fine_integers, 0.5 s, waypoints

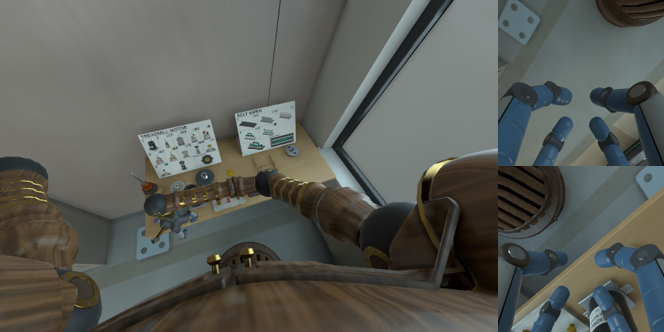R 354 275 937, 0 -2 -100, 99 17 0, 54, tips 0 -36 179, 37 0 179, 0 37 179, -36 0 179. L -8 594 1174, 0 0 -100, 0 -100 0, 40, tips 0 30 179, 30 0 179, 0 -29 179, -30 0 179. Base. Head -10 58. Camera 103 -7 1799, 52 -10 -85, -18 -98 0
35379,27506,93713,20235,23905,-205,5392,0,-3648,17854,3703,-3,17860,10,3704,17864,-3649,28,17882,-771,59431,117384,31391,-54,13,3951,0,2979,17911,2958,4,17865,-2,-2932,17873,-2957,5,17863,0,0,0,-1822,10130

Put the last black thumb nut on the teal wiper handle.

37790,38743,91997,20206,24043,10,5378,0,-3598,17854,3651,-2,17856,9,3645,17858,-3592,29,17878,-747,59426,117388,31384,-51,19,3997,0,2986,17932,2991,4,17879,-2,-2968,17888,-2989,5,17876,-1,-6,0,-1822,10130
